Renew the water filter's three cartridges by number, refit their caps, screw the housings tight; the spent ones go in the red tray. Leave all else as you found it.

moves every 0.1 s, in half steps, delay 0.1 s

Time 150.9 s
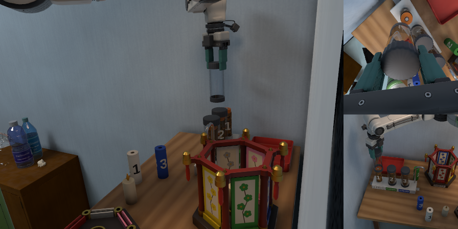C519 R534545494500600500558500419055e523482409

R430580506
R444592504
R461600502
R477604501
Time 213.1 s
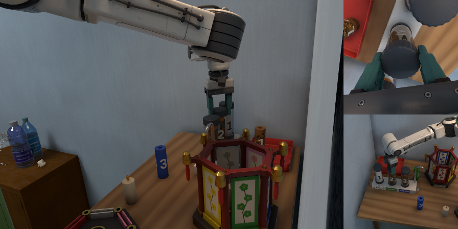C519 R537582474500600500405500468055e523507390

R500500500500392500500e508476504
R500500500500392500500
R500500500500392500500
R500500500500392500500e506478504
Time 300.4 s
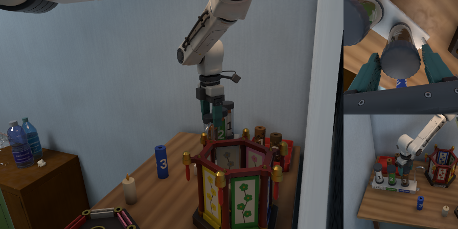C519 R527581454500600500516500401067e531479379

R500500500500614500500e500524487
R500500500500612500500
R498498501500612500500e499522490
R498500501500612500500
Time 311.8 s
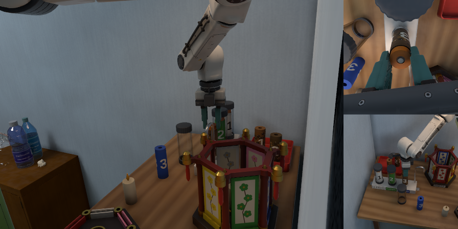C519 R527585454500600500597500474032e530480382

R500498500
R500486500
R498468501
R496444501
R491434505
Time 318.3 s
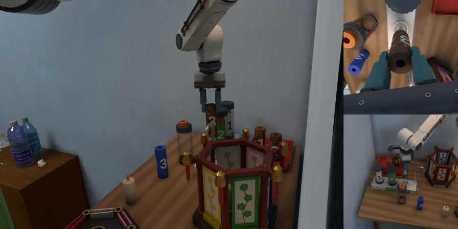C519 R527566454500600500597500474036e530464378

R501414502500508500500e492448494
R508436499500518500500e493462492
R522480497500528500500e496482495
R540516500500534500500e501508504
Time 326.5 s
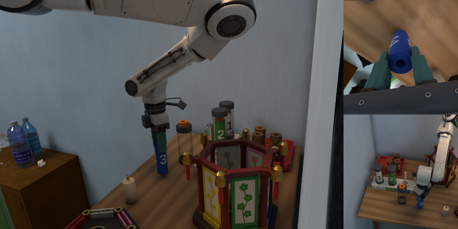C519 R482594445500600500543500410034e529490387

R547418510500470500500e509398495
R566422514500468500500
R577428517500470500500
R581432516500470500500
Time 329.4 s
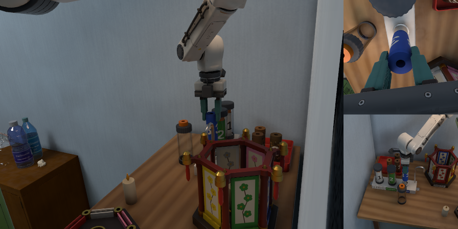C519 R527582454500600500592500461034e530476383

R499554498
R499542498
R498532501
R498526501
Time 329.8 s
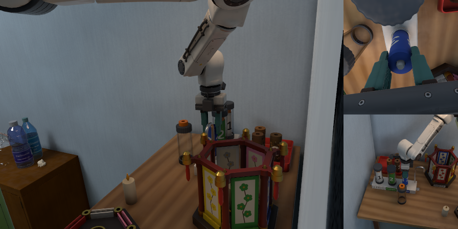C519 R527591454500600500592500461034e530482384

R499520498
hold
R499516498
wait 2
R499508498
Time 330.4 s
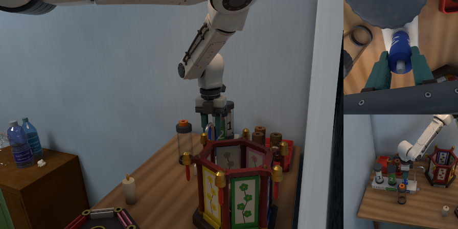C519 R527592454500600500592500461034e530483384

R499502498500498500517
R499500498
R500500500500500500500
Re499492504
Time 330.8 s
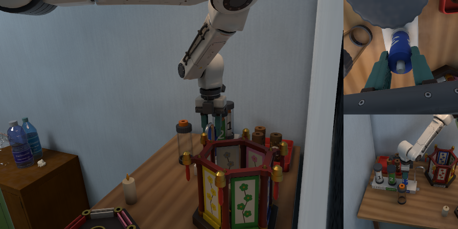C519 R527592454500600500592500461038e530483384

hold
R500498500
R498496501
R498486501
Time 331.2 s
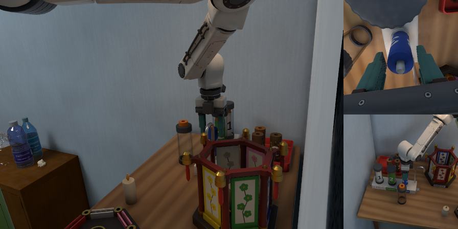C519 R527592454500600500592500461051e530482385

R500470500
R500446500
R498426501500500500496
R485428507e499450498
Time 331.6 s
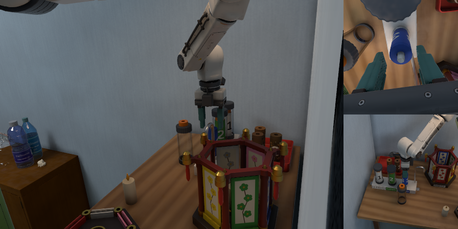C519 R526581454500600500592500461051e530475382

R470446516e496462514
R445474531e494482532
R427496541e491504549
R420508545e489516556
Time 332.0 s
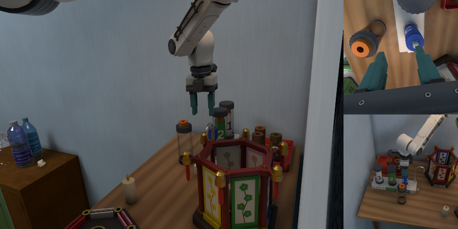C519 R516574460500600500592500461047e529470388

R423510542e488518552
R443510531
R464506520
R482500510
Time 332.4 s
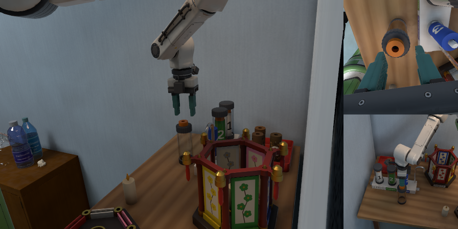C519 R504576467500600500592500461047e527473397

hold
hold
hold
R500508500
R500518500
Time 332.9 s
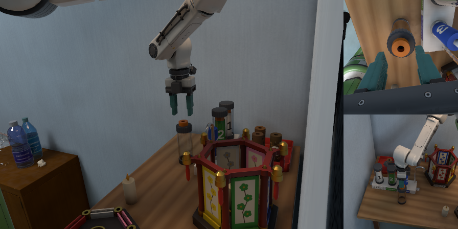C519 R503577467500600500592500461047e527474397

R500530500
R500538500
R500534500
R500522500
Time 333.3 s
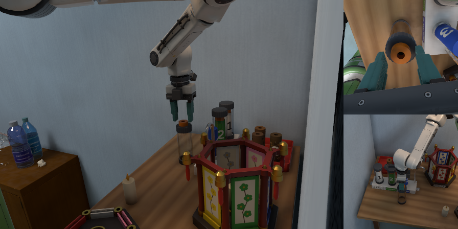C519 R503584468500600500592500461047e527480398

R500510500
hold
R500500500
R499500498500500500460
R499500498500500500460
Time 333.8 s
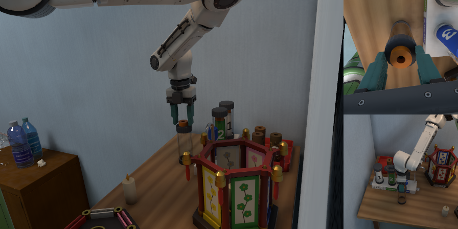C519 R503585467500600500592500461047e527481398

R500500500500500500460
hold
hold
R500498500500500500460
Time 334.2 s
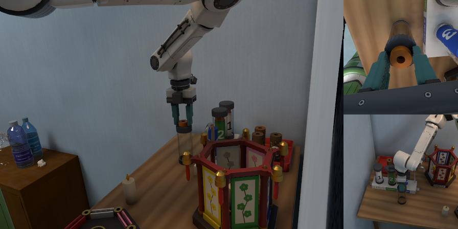C519 R503585468500600500592500461033e527481398

hold
hold
R500498500
R500486500
R501474497e503474497
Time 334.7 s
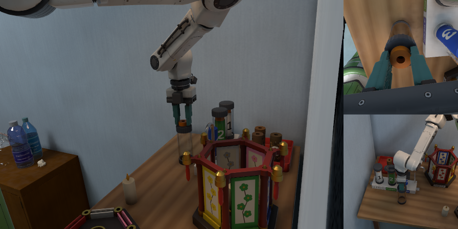C519 R503585468500600500592500461033e527480398

R514462491
R529458484
R551472470
R571492460
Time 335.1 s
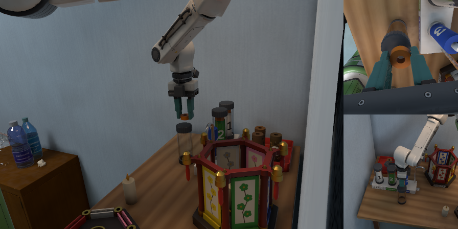C519 R507577465500600500592500461033e528474393

R580504455e511492450
R576506456e508492455
R558504466e506496467
R537502479e503498482
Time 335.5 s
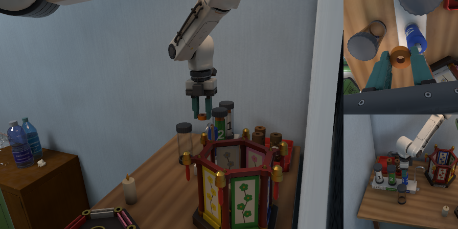C519 R523578456500600500592500461033e530472383

R516500492
hold
hold
hold
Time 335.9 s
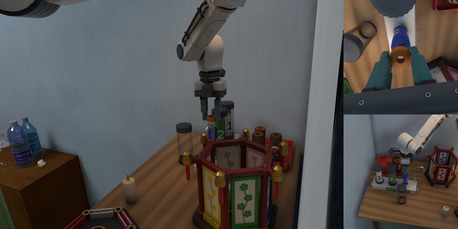C519 R527578454500600500592500461033e530472382

R500510500
R500518500
R498522501
R498522501
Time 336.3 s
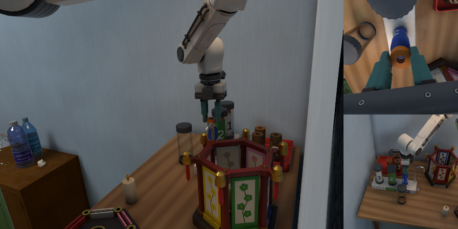C519 R527581454500600500592500461033e530475383

R497524499
R500524500
R500524500
R500522500
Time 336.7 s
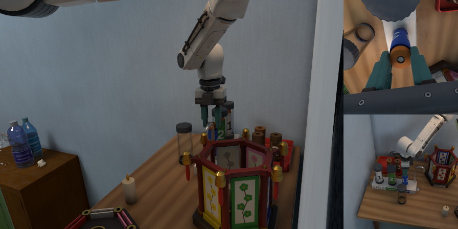C519 R527585454500600500592500461033e530478383

R500516500
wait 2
R500508500
R498500501500500500515
hold
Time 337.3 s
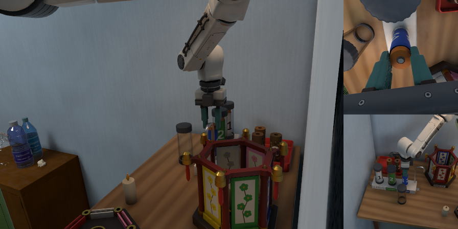C519 R527585454500600500592500461033e530478383

hold
hold
R500498500
hold
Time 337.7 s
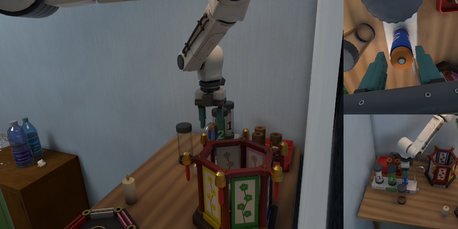C519 R526586454500600500592500461048e530478383

R499496498
R499484498
R500466500500500500524e499470498
R493448504500496500500e498454501
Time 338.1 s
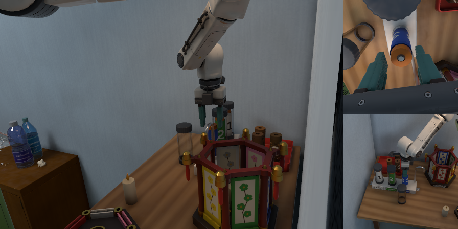C519 R527582454500600500592500461048e530475383

R479440513500492500500
R456460525500490500500
R430488538500488500500
R416506546500488500500e488510561
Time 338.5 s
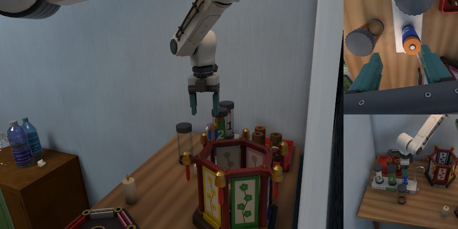C519 R518574459500600500595500468072e529470387

R415510549500490500500e486514566
R434510536500492500500e488514548
R457508523500494500500e492512528
R480504509e495506516
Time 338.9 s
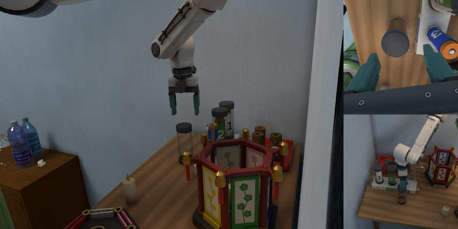C519 R504576467500600500597500474072e527473397

hold
hold
hold
hold
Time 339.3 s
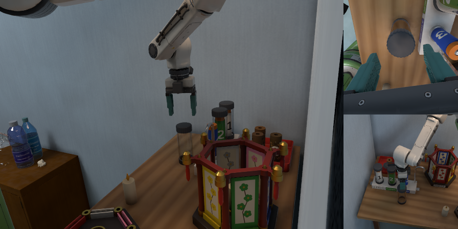C519 R503576467500600500597500474072e527473398

R500508500
R500520500
R500536500
R500548500
R500552500
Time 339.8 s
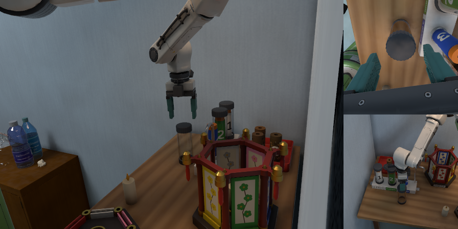C519 R503582467500600500597500474072e527479399

R500550500e496534508
R500538500e496522508
R500526500
R498514501
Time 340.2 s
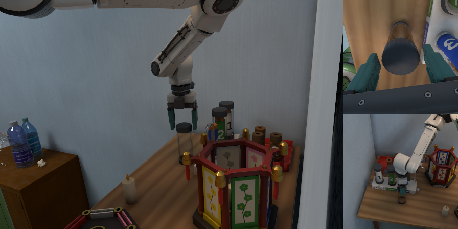C519 R503591467500600500597500474072e526484400

hold
hold
R502498499500500500460
R502498499500500500460
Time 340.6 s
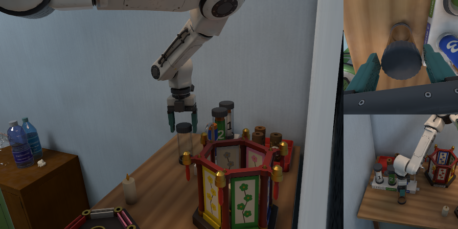C519 R503593468500600500597500474072e526485401

R500498500500500500460
R498500501500500500460
R500500500500500500460
R500500500500500500490
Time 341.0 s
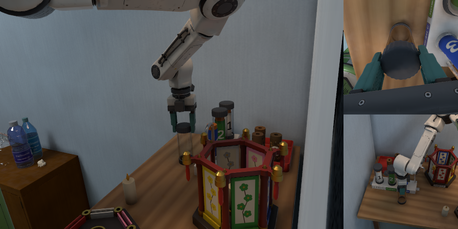C519 R503592468500600500597500474056e526485401

R500498500500500500490
R500486500500500500490
R500468500
R500442500
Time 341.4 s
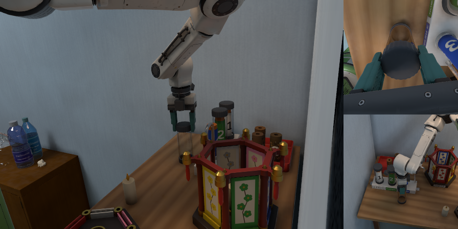C519 R503589468500600500597500474055e526483400

R498420501
R500404500e503426489
R503398497e501420483
R514398491e501424470
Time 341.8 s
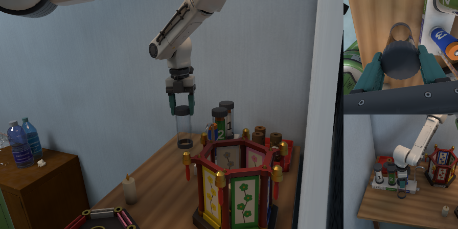C519 R504570468500600500597500474055e527469396

R524402484e499430465
R541410478e500434454
R555422469e501446445
R567438461e501460439
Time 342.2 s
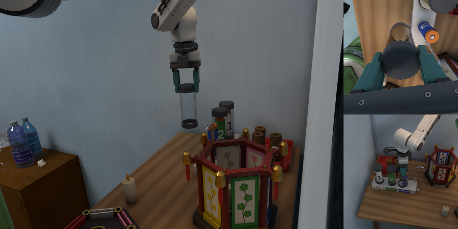C519 R512551463500600500597500474055e527455387

R574454457e501470439
R566474464e501484453
R550490473e502494468
R529508484
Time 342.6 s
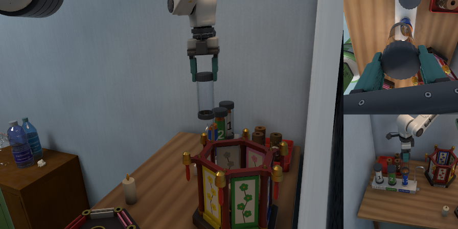C519 R525545455500600500597500474055e527451376

R510518492
R502514499
hold
hold
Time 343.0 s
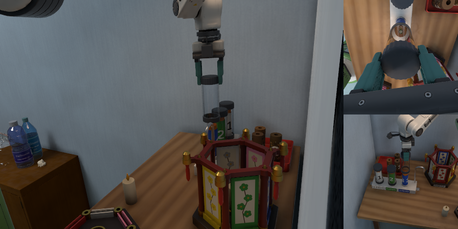C519 R527548454500600500597500474055e528453376

hold
R500512500
R500530500
R500552500e507532508
R500568500e508542512
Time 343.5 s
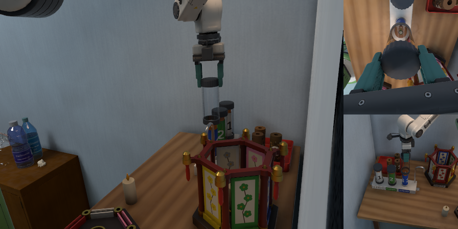C519 R527552454500600500597500474055e529457377

R500576500e508546516
R498578501e507552515
R498574501e506552511
R500568500e504548511
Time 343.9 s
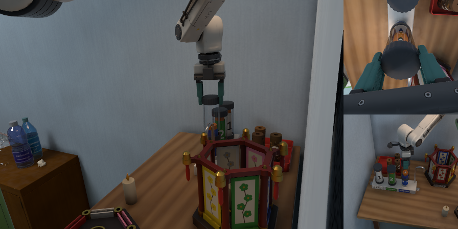C519 R527569454500600500597500474055e530468380

R500552500e502534506
R500536500e501528504
R499524498e501516502
R500518500500504500500
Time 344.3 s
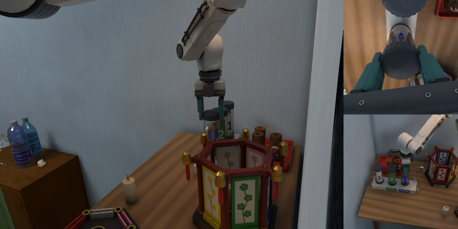C519 R527579454500600500597500474055e530474382

R498512501500524500500
R500504500500550500500
R500504500500576500500e501514496
R500504500500596500500
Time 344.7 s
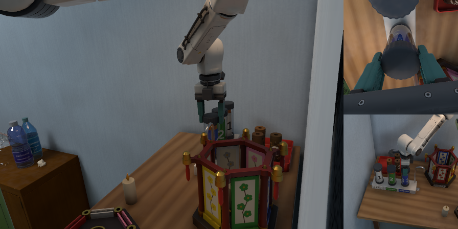C519 R527580454500600500587500451055e531476381

R500504500500606500500e501516489
R500504500500608500500
R498504501500608500500e501520489
R498504501500608500500
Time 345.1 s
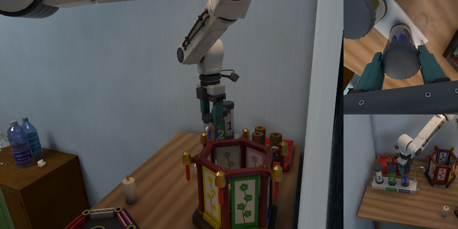C519 R527581454500600500530500405055e531480379

R498504501500610500500e500518494
R500504500500610500500
R498504501500608500500
R498504501500608500500e499526490
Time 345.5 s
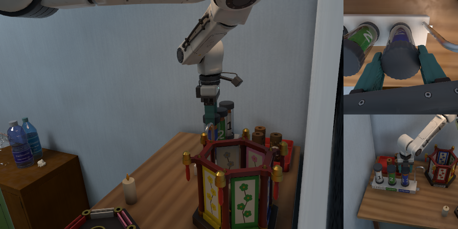C519 R527581454500600500453500412055e531484377

R498504501500608500500
R498504501500608500500e498524494
R500504500500608500500
R498504501500608500500e498524492
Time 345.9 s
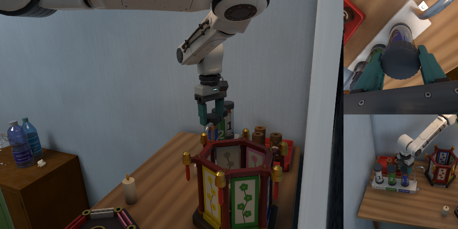C519 R527581454500600500404500471055e530489375

R498504501502608499500
R498504501502610499500e496530489
R500504500500610500500
R500504500500608500500e495528491
